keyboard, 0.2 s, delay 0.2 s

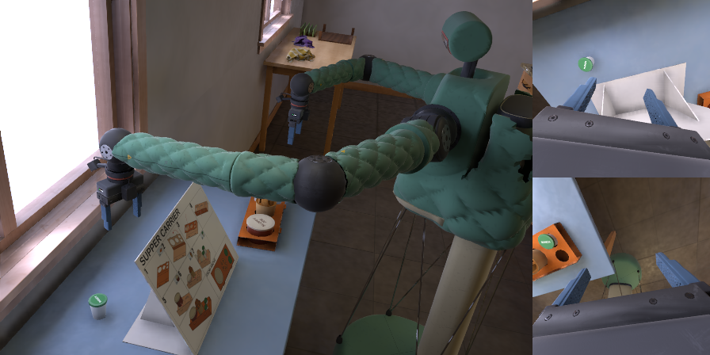R 185 750 1769, -1 100 0, 30 1 95, 110. L -306 731 1073, 1 100 1, 64 -1 77, 80. Base. Camera 972, 5 47 88, 100 -10 0

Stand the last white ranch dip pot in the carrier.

L> a16 f20 s37
